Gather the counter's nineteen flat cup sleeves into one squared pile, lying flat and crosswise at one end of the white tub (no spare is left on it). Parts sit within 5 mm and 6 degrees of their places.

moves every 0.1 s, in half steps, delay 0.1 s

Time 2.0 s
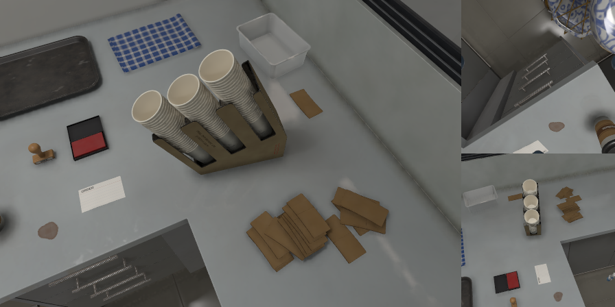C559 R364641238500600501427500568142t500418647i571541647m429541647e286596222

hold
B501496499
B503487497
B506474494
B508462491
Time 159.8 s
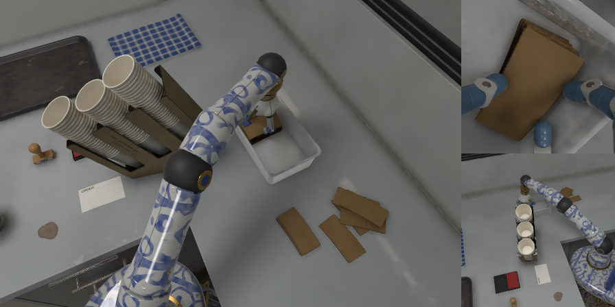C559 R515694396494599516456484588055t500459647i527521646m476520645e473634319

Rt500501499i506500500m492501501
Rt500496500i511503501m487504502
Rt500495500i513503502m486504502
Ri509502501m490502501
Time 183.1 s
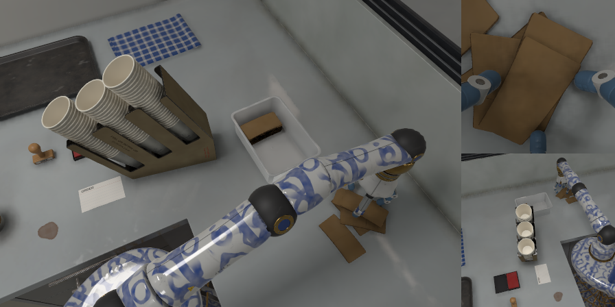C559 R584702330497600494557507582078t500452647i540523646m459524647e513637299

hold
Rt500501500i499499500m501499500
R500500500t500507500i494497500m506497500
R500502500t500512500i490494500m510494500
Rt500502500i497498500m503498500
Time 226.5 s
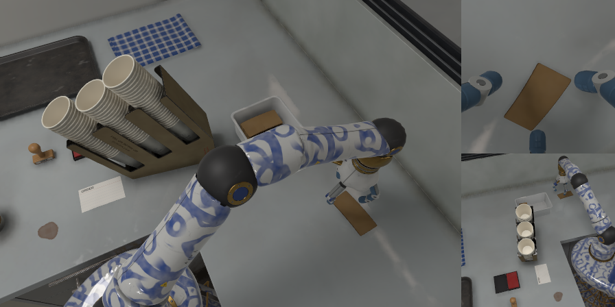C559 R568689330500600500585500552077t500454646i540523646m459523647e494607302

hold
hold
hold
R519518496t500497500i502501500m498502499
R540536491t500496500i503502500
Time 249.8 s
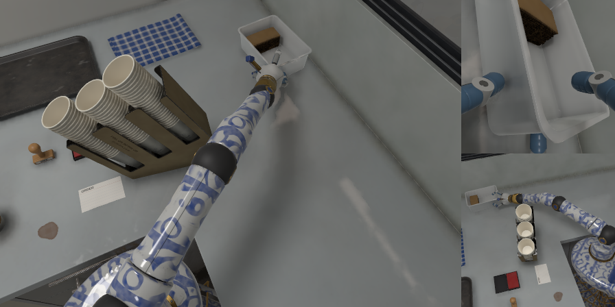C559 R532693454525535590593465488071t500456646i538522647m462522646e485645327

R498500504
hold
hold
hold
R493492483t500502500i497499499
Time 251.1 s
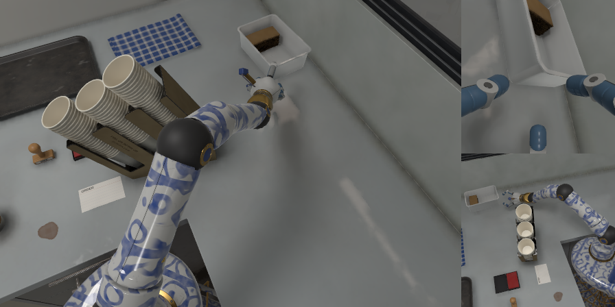C559 R525682424524540588593465490063t500460646i534520646m466520646e473603314

R464478366466498511500
R466480365465496513500e510418385
R467480367465496510500e508430382
R467480374467496509500e479440405
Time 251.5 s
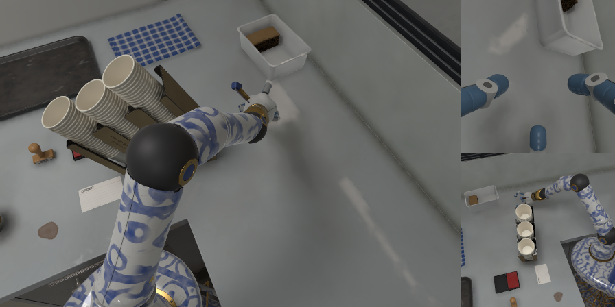C559 R518678396520560578596471498063t500460646i535520646m466520647e472586292

R468484381470496509500e452450431
R463488382467498509500
R453490374464498508500
R434492378463500504500
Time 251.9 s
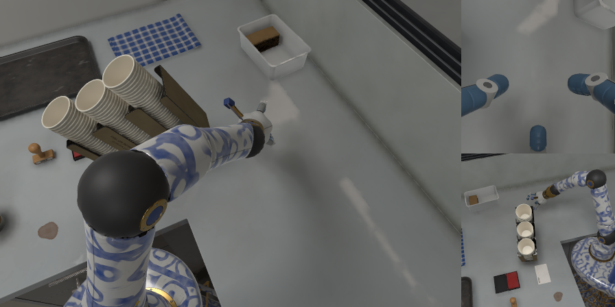C559 R510674371515575564597476506063t500460646i535520646m466520647e460576278

R416496391464500501500
R401500404463502496500
R391504415465502493500
R387504423466502490500
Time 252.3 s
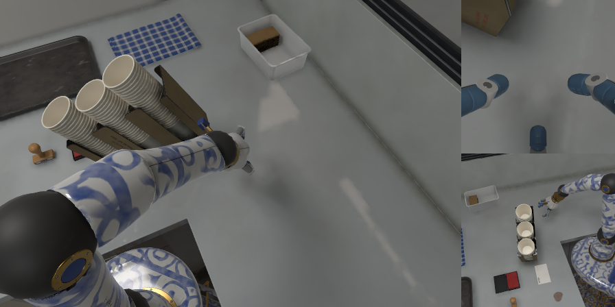C559 R491674349515588545597477511064t500460646i535520646m466520647e448571261

R384504425468502489500
R383504428468504489500
R382504429470504489500
R379504436474502487500
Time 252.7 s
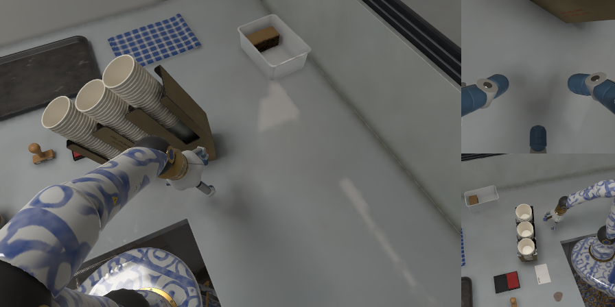C559 R467675333523594525595473515064t500460646i535520646m466520647e443571249

R375502444478500486500
R367502457487500485500
R361502469496500483500
R357502478502500479500
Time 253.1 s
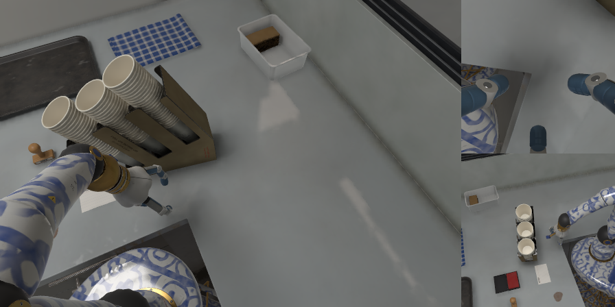C559 R441676321534593514592464518064t500460646i535520646m466520647e441571251

R356500486507500478500
R358502500509498479500
R360506513509498479500
R381514540510498476500
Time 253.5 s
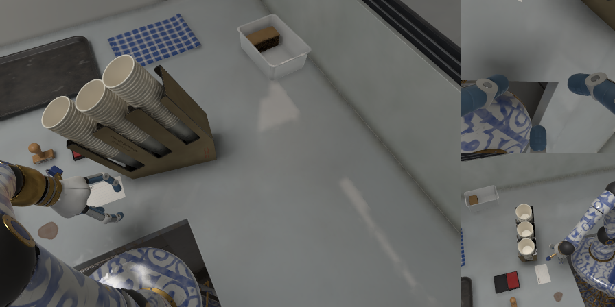C559 R412676319549586518584449516064t500460646i535520646m466520647e432574273

R407524570510498473500
R438528590512500475500
R463528597511500478500
R477528599512498479500
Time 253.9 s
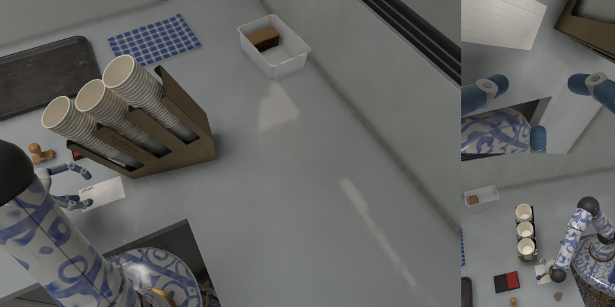C559 R396680333564574522573433513064t500460646i535520646m466520647e416588297

R481528601512496479500
R488532594511498478500
R500534580513498476500
R510534564511496478500e466560536
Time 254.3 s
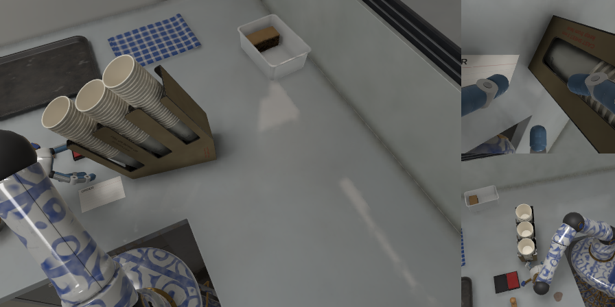C559 R393686353575561526562422509064t500460646i535520646m466520647e406602308

R516530547511496480500e476550529
R513522530508498487500
R506510513505498494500
hold
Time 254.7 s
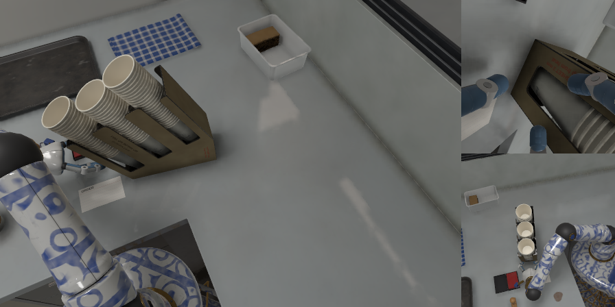C559 R396691361581550529552414505064t500460646i535520646m466520647e402610312

hold
R505500497497498500500
R511500495493496497500
R515500497
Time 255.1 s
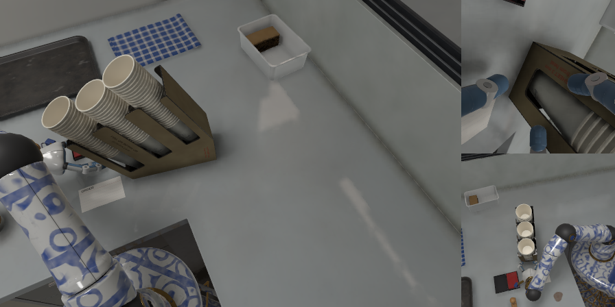C559 R397691361581550530551414506064t500460646i535520646m466520647e403609312

R516500501
R517498503
R520498501
R527500500
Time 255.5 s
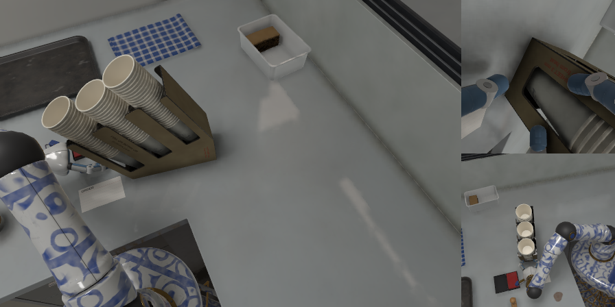C559 R400691361581550530550414508063t500460646i535520646m466518646e404607312

R536500502
R544500503m499503501
R544498503i500502501m498503501
R543498502m498504501
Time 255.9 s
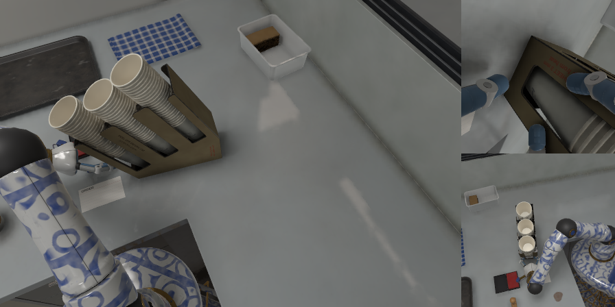C559 R407691361581550531550414508062t500460646i535518646m466518646e408604311

R536498502i500503501
R527500500m498504500
R517500500i500504500
R510498500
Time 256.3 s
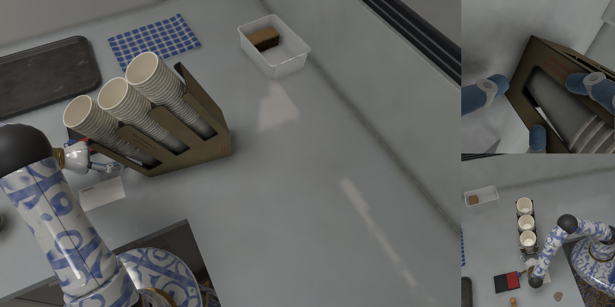C559 R413692361581550531550414508063t500460646i534519647m465520647e411602311

R506498501
Ri501504500
hold
hold
R506498505500502500500
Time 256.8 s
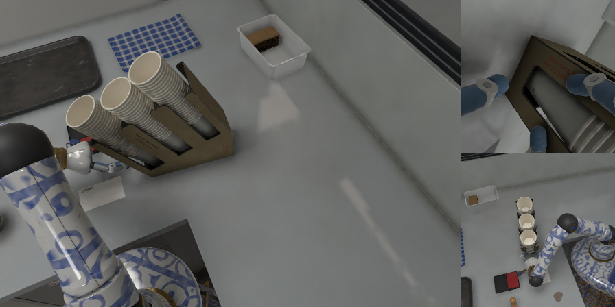C559 R414691361581550530550414508063t500460646i534519646m465520646e411602311

R514498510500504500500i501504501m500502501
R523500516500506500500
R529500521500508500500i502505501
R536498526500510500500m500502500
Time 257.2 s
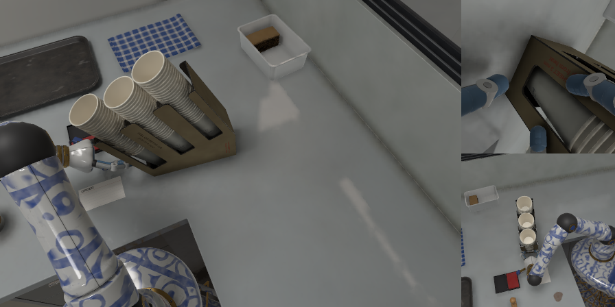C559 R417691363582550528550414507063t500460646i534519646m465521647e413603313

R541498527500512500500e523510518
R544498525500512500500i503506501
R545500522500512500500m500501500
R540498518502510499500
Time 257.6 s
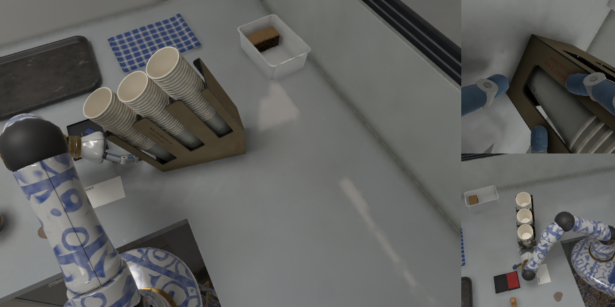C559 R425691368584550521551414503064t500460646i534519647m465522647e417604316

R534498513502508499500m500499500
R524498510501506502500m500498500
R517500507501506502500i502507501
Ri502506500
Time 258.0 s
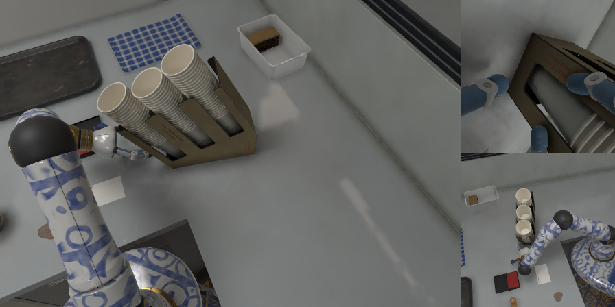C559 R430691371585550517551414500064t500460646i535519647m465521647e419605317

hold
R503498500
hold
R504498499500498500500i501505501
R510498498500494500500
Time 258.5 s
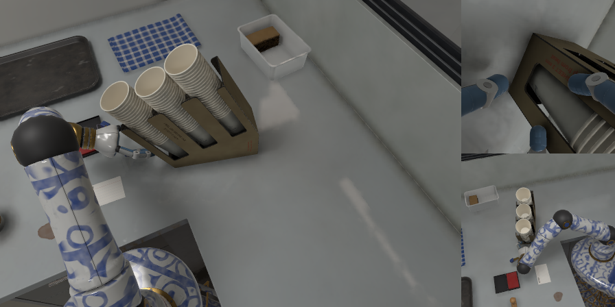C559 R431691371585550516551414499064t500460646i535520646m465520647e419605317

R519498496500490500500
R529498496500492500500
R534500496500496500500
R541500496500498500500i500505500
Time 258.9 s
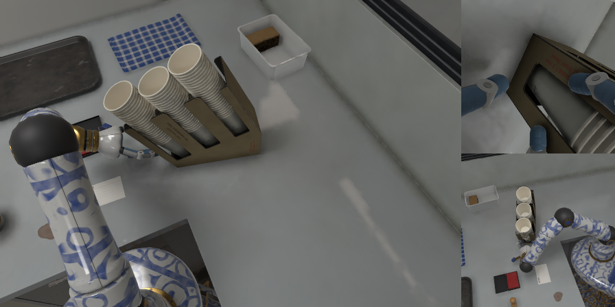C559 R435691371584550521551414503065t500460646i536520647m465520647e422601315

R547500494500498500500
R550498492500496500500i499504500
R549498490501496502500
R542500490501496502500i498504500
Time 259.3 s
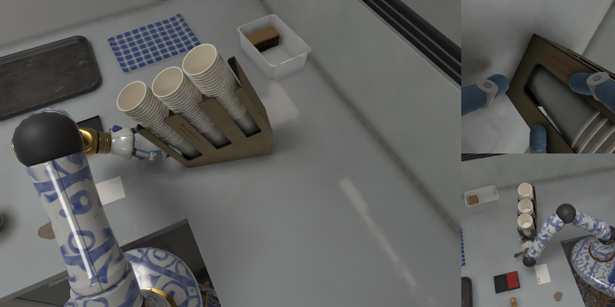C559 R444691370583550524551414504065t500460646i536521647m465519647e426598313

R533500491i498503500
R525498494500498500500
R518498497
R510498498
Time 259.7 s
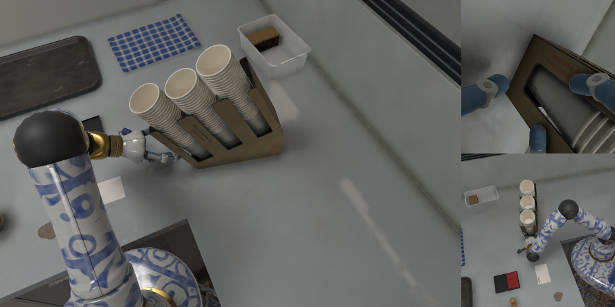C559 R451691368583550526551414505064t500460646i535521647m465519647e428595311

Ri499502500
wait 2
Rm500502499
R490496497t500494500i504505500m494505499
R471488494t500488501i511509500m488509500
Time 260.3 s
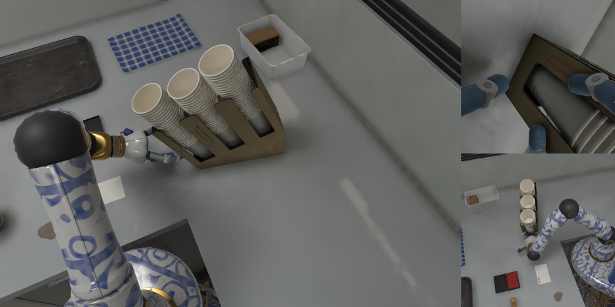C559 R451691368583550526551414505064t500460646i535521647m466519646e428595311

R451480490t500484500i516510499m485510500
R438476488t500483500i516507500m485508500e483498493
R430470483500500503500t500483500i515506500m486507500e485494489
R429464482497500507500t500486500i512505500m488506500
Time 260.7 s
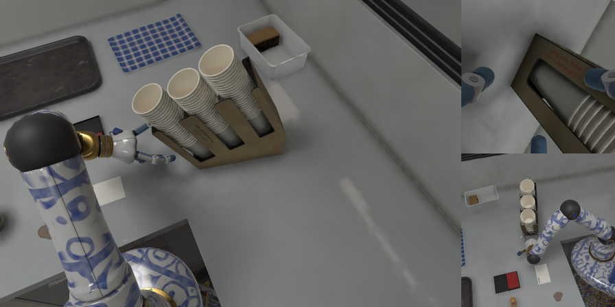C559 R441687366582551526551414505104t500440647i552531647m449530647e425594309

R429454476496500512500i507503500m493504500
R430446473494500519500
R431438468491500526500
R433434467489502530500
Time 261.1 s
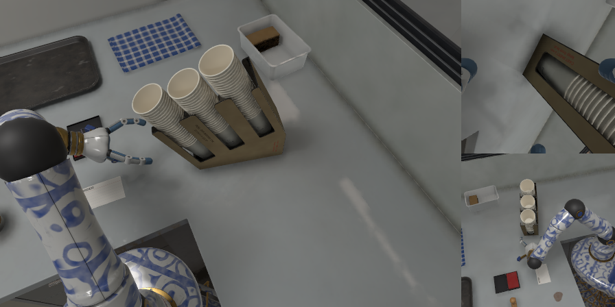C559 R425677361576560524560420508124t500430647i561535647m440535647e425588301

R435434467490502531500
R438436468492502530500t500501500
R446446472491502526500
R459458480494500519500
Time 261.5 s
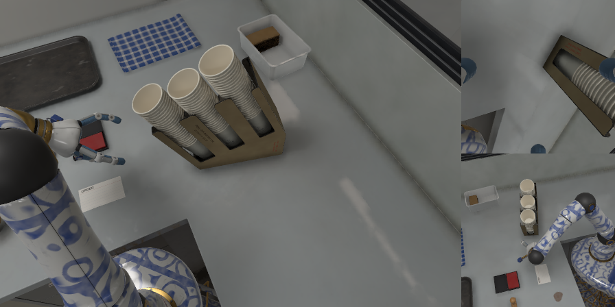C559 R411664353562576520575436512124t500430647i561535647m440535647e428581292

R476476490495500511500
R492490496
hold
hold
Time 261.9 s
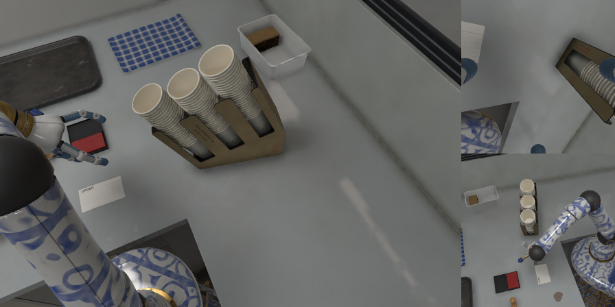C559 R407660351556581518580441514124t500430647i561535647m440535647e429580290

R500498500
hold
R500500500
hold
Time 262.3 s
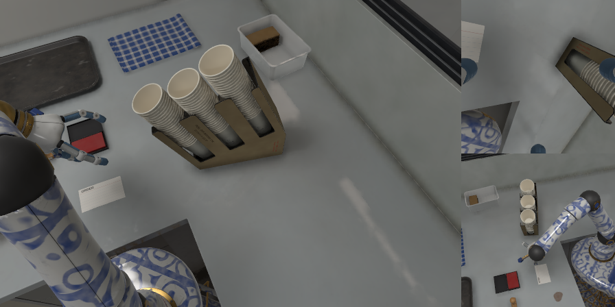C559 R407660351556581518580441514124t500430647i561535647m440535647e429580290

hold
hold
hold
hold
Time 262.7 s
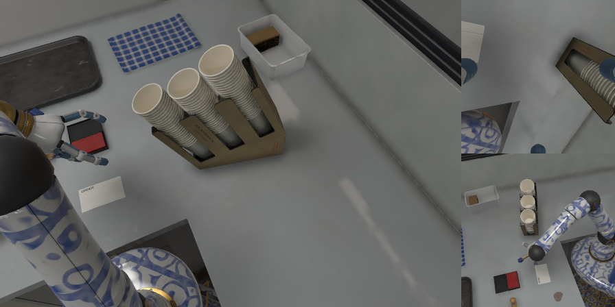C559 R407660351556581518580441514124t500430647i561535647m440535647e429580290

done
